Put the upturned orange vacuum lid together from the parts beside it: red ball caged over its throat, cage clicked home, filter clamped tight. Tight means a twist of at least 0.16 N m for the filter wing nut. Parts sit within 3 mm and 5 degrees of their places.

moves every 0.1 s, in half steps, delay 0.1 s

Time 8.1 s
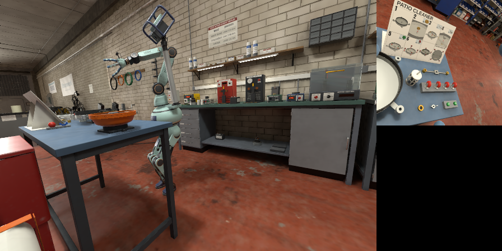C510 R329423609413535465459488590142t500418647i571541647m429541647e465388657

hold
B503502503
B510508512
B519516524
B527523535
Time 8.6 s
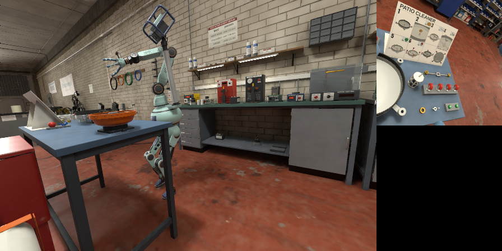C510 R329423602415535461455489589142t500418647i571541647m429541647e463388653

B533529543
B537532548
B539534550
B537532547
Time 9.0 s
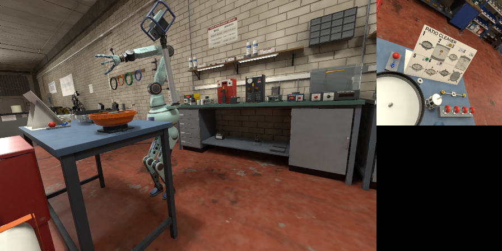C510 R331423573420535451445488583142t500418647i571541647m429541647e459388643

B533528541
B526522533
B517515523
B508507511
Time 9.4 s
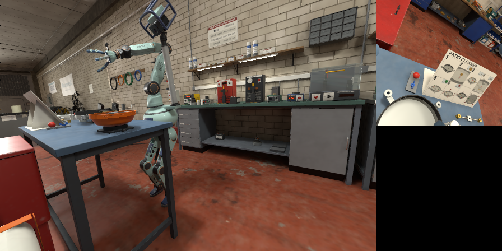C510 R336423545426535443436488576142t500418647i571541647m429541647e454388629

hold
hold
hold
hold
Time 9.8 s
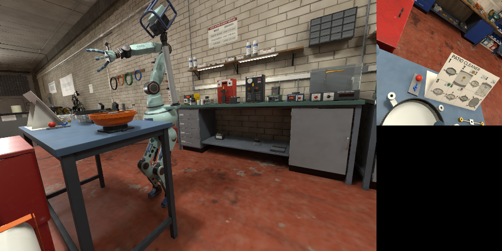C510 R337423543427535442435489575142t500418647i571541647m429541647e454388627

hold
hold
hold
R504512507502500499500t500508500i493496500m507496500
R508526512503500497500t500512500i490494500m510494500
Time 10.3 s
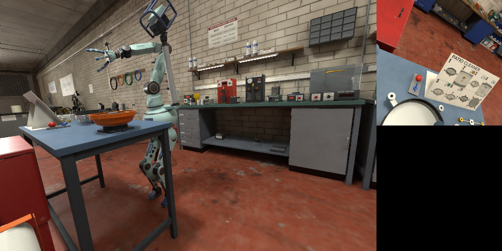C510 R337423543427535442435488575142t500418647i571541647m429541647e455389627

R494542508505498496500t500511500i490494500m510494500
R475556501507498494500t500509499i491495499m509495499
R463560494509498493500t500506500i491495500m509495500
R459558489510498493500t500505500i490495500m510495500
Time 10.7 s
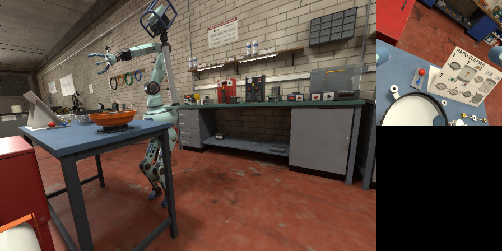C510 R335433544429540443434488574118t500432647i558533647m442533647e450386621

R461558486510496493500t500505500i490494500m510494500
R461556486510496493500t500507500i490494500m510494500
R458554485510498493500t500508500i490494500m510494500
R456552483512498492500t500508500i490494500m510494500
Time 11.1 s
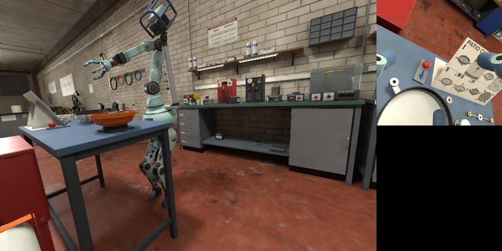C510 R326446541432549444431485571095t500440647i546527647m454527647e437381612

R458552483512496492500t500508500i490494500m510494500
R458552483512496490500t500508500i490494500m510494500
R457552481514498490500t500509500i495497500m504497500
R457552481514498490500t500511500i495497500m505497500
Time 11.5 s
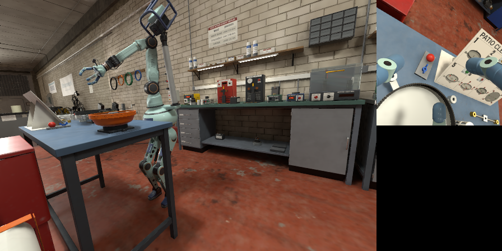C510 R318456538437557447429484568074t500448647i536521647m464521647e425379605

R457550481512496490500t500512500
R457548481512496492500t500503500i495497499m505497499
R457550481514496492500t500512497i482490494m518490494
R459550479514496490500t500505499i495497499m505497499
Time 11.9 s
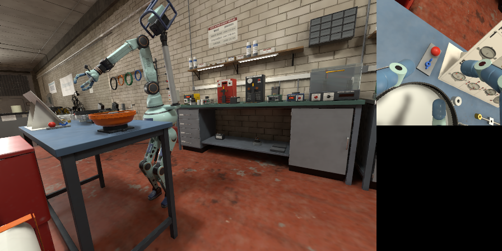C510 R308468533442566452426482564059t500460647i531518647m468518647e410380597

R459550479514498490500t500514497i488493496m512493496
R457550479514498490500t500498502i510506503m491506503
R457550479514496490500i509505502
R459550479512496490500t500494502
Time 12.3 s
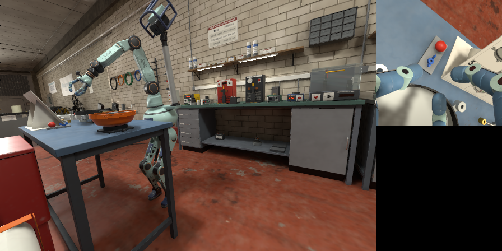C510 R299480529449576459423481560036t500470645i521512644m479512644e394384588

R457550479512496492500
R457550479512496492500m498501500
R458550477512498492500
R458552477512498492500
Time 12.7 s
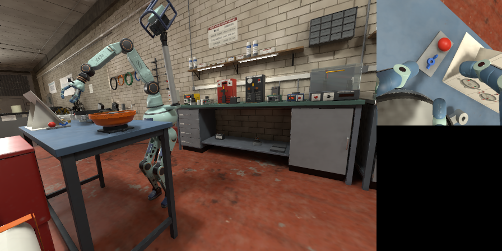C510 R290491524456583466420480556055t500464647i531518646m469518647e381391581

R458552477510496493500
R459550479510498493500
R458550477510498493500
R458552477509498493500
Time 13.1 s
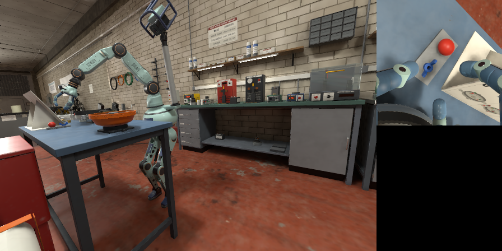C510 R281503519462588473417480553055t500464647i531518646m469518647e368402573

R460550478507498494500
R460550478507498496500
R467540480506498498500
R477530486
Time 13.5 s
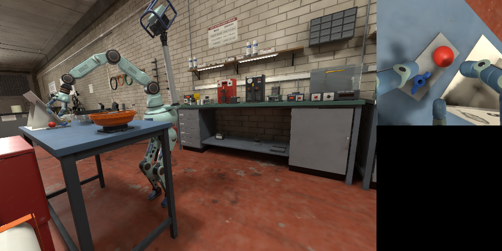C510 R271515514467592479415481550055t500464647i531518646m469518647e356417565

R490514493500500500500
R498504499
hold
hold
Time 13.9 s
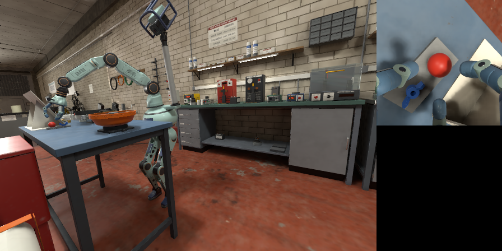C510 R269518512467592480415481550055t500464647i531518646m469518647e355419565

R494518500t500501500
R489536499t500505499i496498499m505497499
R486544496t500503500i498499500m502498500
R486542494t500504499i496498499m504497499
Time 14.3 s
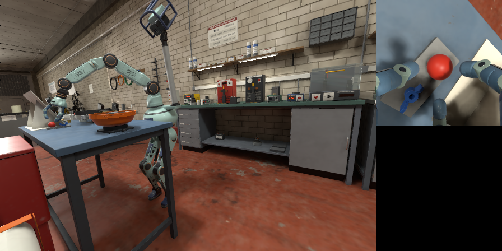C510 R267523512467592480415481550051t500467646i530517646m471517646e352424563

R486540494t500499500i500500501m500500501
R488534493t500505500i497498501m504498500
R493520496
R498516499i496498500m503497500
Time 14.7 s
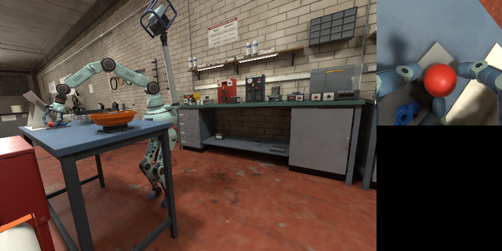C510 R264530510467592479415481550045t500471646i528516647m474516646e349429562

R496516499t500503501i495497500m503497501
R496516499t500503501i495497500
Rt500498501i499500500m502497501
Rt500499500i497498499m500499500
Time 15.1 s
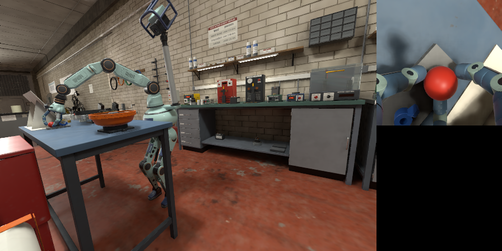C510 R264530510467592479415481550037t500475646i525514647m478514646e349430562

Rt500503499i493496497m504496498
Rt500507498i488493495m508495496
R498514501t500508498i488493495m509494496
R501506502
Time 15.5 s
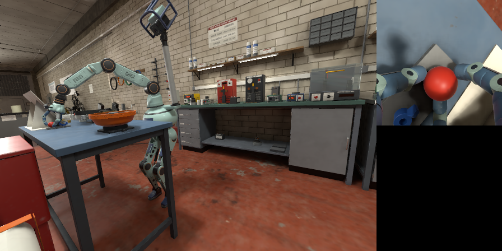C510 R264530510467592479415481550035t500475645i524514647m479513646e349430562

R505496505
R512478507500498500500
R523456508500496500500t500506498i491494496m507495497
R544440502502494499500t500505498i493495497m505497498
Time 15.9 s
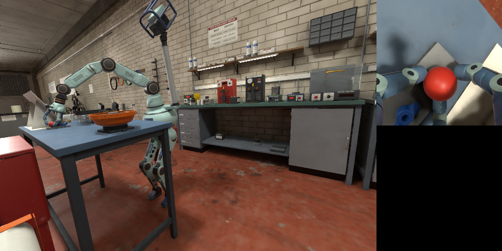C510 R265528511468592479415482549035t500475646i523514646m479513645e350427563

R563434495502490499500
R577440484500488500500i492494497m506497498
R586444480500486500500t500506498i491494497m508496498
R590452474502484499500t500507498i490493496m509495497
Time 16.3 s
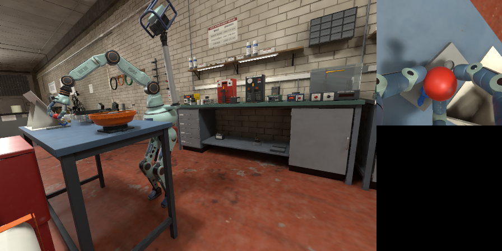C510 R278515510469592477412481543035t500475646i523514646m479513646e360413565

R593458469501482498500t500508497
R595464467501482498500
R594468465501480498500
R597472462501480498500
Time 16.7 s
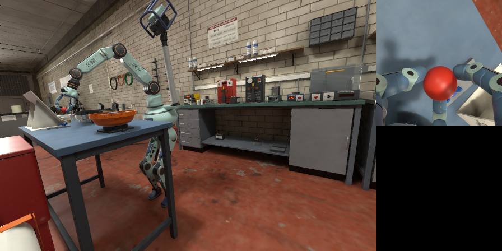C510 R298506504472592474407481532035t500475646i523513646m479513646e373402567

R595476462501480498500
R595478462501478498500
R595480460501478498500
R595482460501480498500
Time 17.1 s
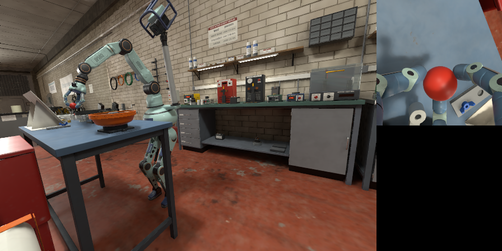C510 R323499495477593470403481514035t500475646i523513646m479513646e386394569

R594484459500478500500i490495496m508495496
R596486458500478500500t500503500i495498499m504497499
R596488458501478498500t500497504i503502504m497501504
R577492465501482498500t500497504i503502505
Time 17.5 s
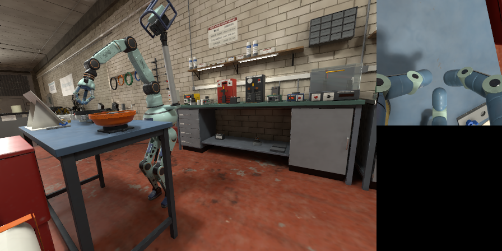C510 R344496487482593467402481499013t500483643i512507642m488507642e394391569

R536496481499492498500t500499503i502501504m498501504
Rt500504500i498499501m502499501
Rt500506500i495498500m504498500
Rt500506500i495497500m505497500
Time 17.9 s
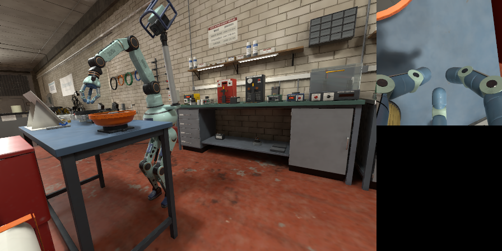C510 R351495483485593467402481493019t500482647i515508647m485508647e395391569

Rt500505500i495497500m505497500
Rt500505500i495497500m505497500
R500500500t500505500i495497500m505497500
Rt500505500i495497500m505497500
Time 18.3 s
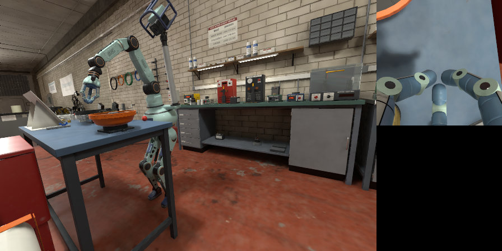C510 R351495483485593467402482493006t500488647i509505647m491505647e395391569

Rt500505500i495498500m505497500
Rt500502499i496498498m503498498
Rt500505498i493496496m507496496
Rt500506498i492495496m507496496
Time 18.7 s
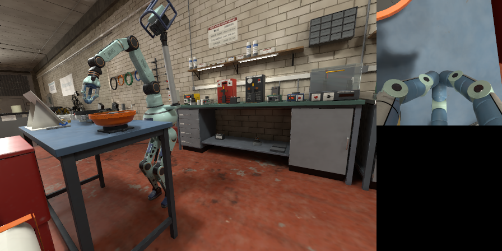C510 R351495483485593467402482493000t500492648i507504648m493504648e395391569

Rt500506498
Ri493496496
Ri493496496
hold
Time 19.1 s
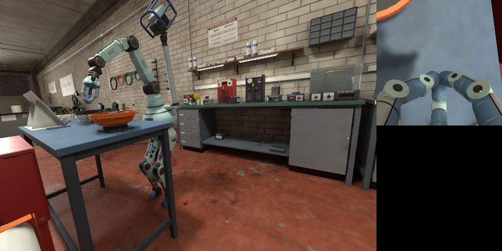C510 R351495483485593467402482493000t500493648i506503648m493504648e395391569

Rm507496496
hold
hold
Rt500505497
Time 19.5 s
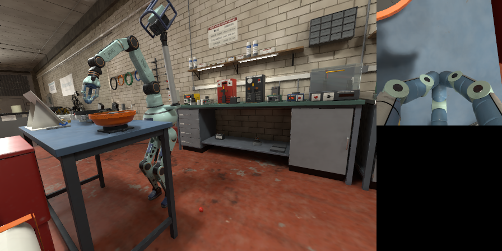C510 R351495483485593467402482493000t500493648i506503648m493504648e395391569

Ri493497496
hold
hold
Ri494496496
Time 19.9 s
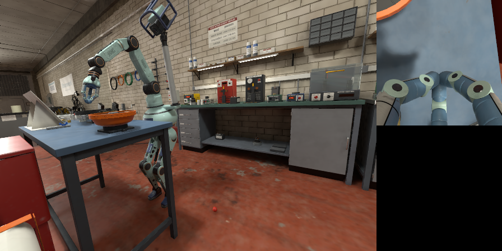C510 R351495483485593467402482493000t500493647i506504648m494504648e395391569

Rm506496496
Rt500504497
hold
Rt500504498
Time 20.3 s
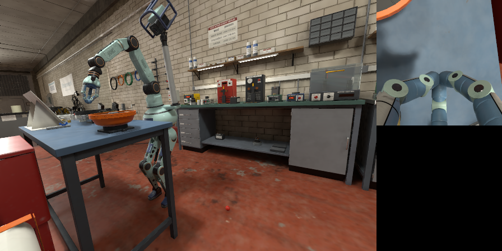C510 R351495483485593467402482493000t500492647i506503648m494503647e395391569

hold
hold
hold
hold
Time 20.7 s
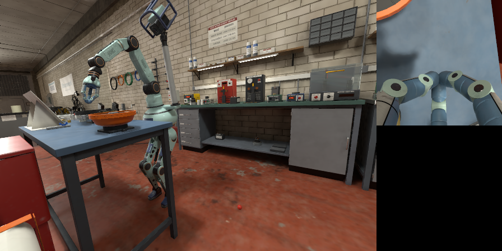C510 R351495483485593467402482493000t500492647i506503647m494503647e395391569

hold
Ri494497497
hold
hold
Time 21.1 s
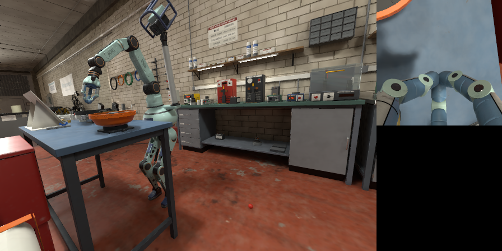C510 R351495483485593467402482493000t500492647i506503647m494503647e395391569

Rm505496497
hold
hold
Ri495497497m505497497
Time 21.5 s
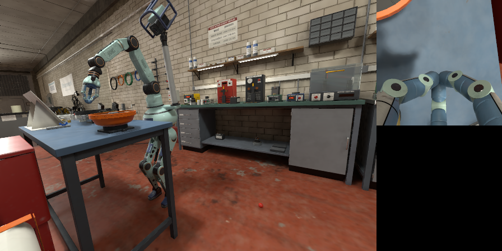C510 R351495483485593467402482493000t500492647i506503648m493503647e395391569

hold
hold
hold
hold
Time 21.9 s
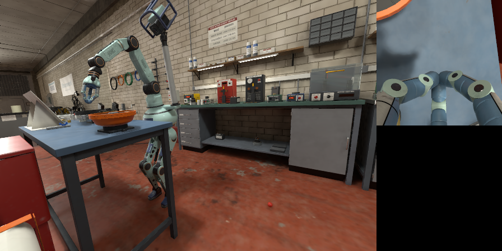C510 R351495483485593467402482493000t500492647i506503647m493503647e395391569

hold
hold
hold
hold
